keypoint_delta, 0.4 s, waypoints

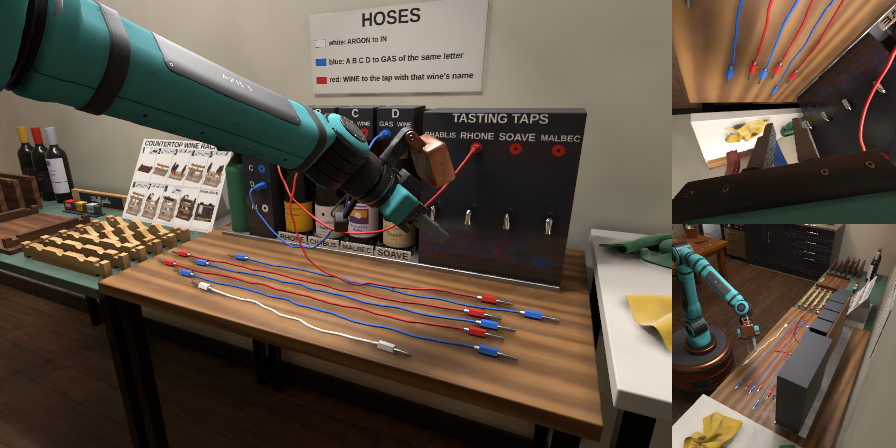R 155 237 650, 73 64 24, -21 -12 97, 25. Camera 427, -1 32 95, 100 3 0

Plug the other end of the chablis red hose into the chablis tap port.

R585577517495496432520506434
